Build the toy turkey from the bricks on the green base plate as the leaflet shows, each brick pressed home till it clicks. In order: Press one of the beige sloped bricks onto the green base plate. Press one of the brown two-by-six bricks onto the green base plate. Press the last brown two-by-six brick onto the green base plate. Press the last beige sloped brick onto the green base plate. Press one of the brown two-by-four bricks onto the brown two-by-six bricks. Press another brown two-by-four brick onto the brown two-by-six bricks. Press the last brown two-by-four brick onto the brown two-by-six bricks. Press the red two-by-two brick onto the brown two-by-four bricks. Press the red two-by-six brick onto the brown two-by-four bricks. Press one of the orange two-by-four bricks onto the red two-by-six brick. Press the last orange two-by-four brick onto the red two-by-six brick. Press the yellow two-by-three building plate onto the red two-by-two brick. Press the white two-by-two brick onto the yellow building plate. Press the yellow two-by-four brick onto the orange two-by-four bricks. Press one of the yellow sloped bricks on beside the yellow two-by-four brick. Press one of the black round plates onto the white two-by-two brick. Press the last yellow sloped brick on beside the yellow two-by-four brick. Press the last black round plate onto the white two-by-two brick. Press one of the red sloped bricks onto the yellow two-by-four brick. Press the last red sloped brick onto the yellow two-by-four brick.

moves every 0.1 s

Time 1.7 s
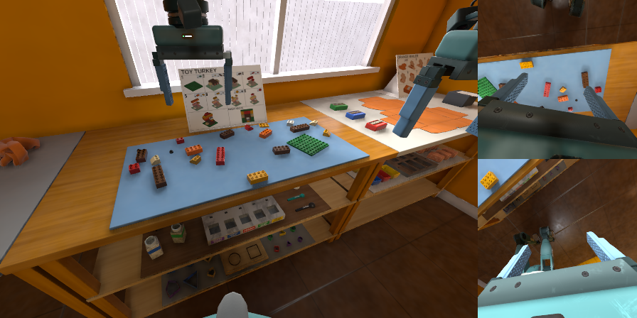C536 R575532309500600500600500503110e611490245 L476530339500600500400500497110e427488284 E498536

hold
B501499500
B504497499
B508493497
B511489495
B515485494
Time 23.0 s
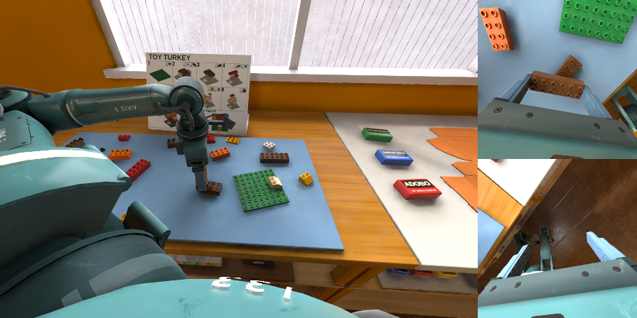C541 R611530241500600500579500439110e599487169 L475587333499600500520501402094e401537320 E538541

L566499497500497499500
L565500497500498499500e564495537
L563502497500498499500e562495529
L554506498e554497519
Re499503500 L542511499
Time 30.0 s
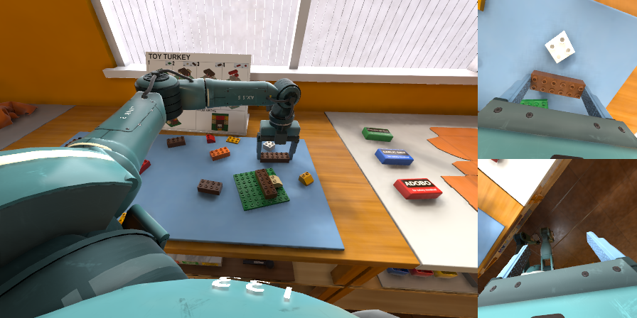C541 R611529241500600500579500439110e598487169 L527597361500600500600500498094e454537342 E538541

L500500500501500500490
L500498500501500500490
L500489500500500500500
L499479499
L496478494500501500500
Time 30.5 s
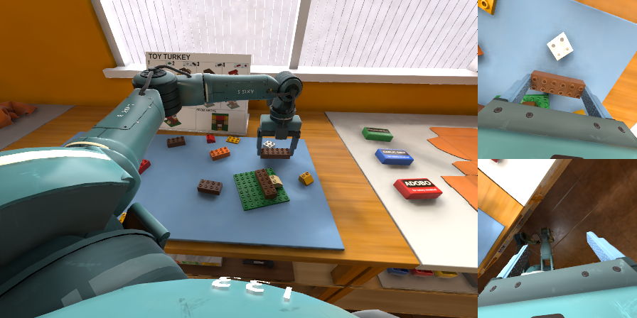C541 R611530241500600500579500439110e598487169 L526592361500600500600500498094e453535342 E538541

L493484488500505500500
L489489483500514500500
L486492479499524500500
L484493476499531500500
L484493474500534500500
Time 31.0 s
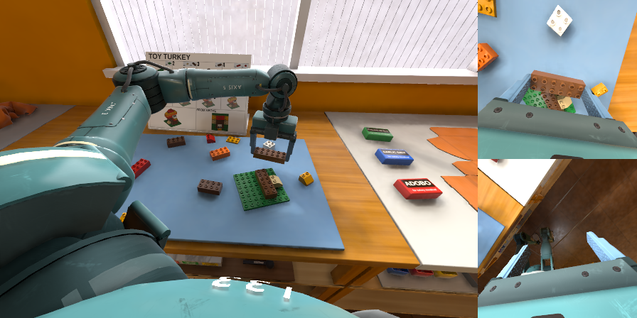C541 R611529241500600500579500439110e598487169 L519586350500600500592500460094e445533341 E538541

L484494473500536500500
L484495474499537501500
L483496474499537501500
L483497474499535500500
L485501476500532500500e485497496
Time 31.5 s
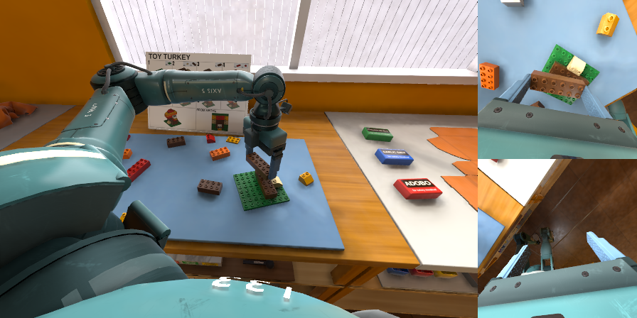C541 R611529241500600500579500439110e598487169 L510583336500600500547500412094e436533340 E538541

L487505479500527500500e488500497
L490512483499519500500e490506498
L491518487499510500500e493507498
L495520493500504501500
L499515498500501500500
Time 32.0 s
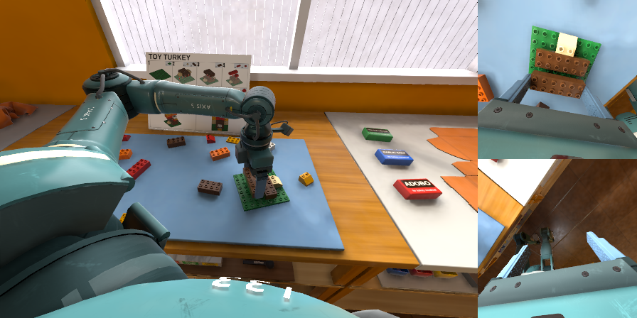C541 R611530241500600500579500439110e598487169 L506591329500600500524500403094e431535338 E538541

L500508500
L500503500
hold
L500500500
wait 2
L503502501
L505505502501500500500
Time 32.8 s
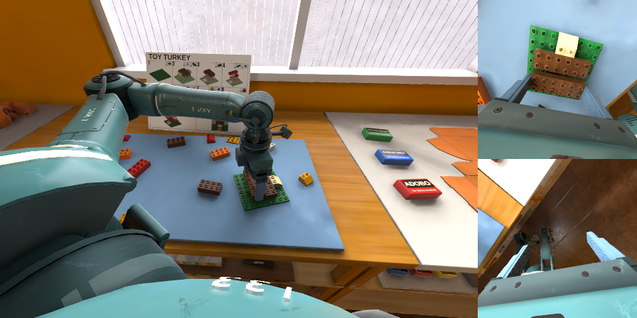C541 R611530241500600500579500439110e598487169 L507593329500600500524500403094e432537339 E538541

L504506502
L502504501
L501501499
L502503498
L502510499
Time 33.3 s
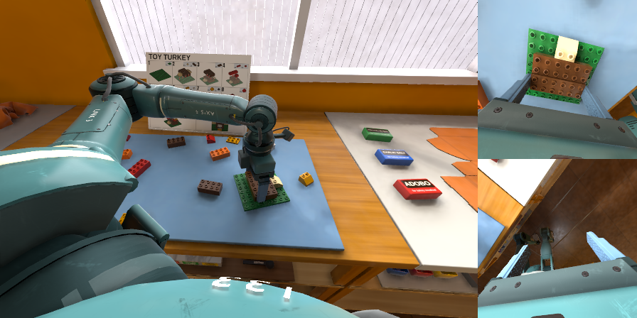C541 R611530241500600500579500439110e598487169 L508595330500600501524501403094e433537339 E538541

L500518500
L499520500
L499517500
L499509500
L500502500
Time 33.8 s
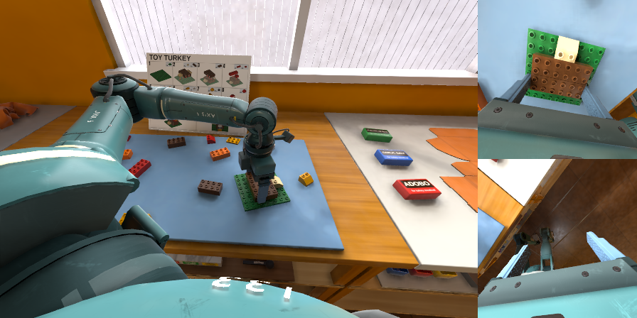C541 R611530242500600500579500439110e599488169 L508596330500600501524501403094e433538339 E538541

L500500500
hold
hold
hold
L499500499499500500513
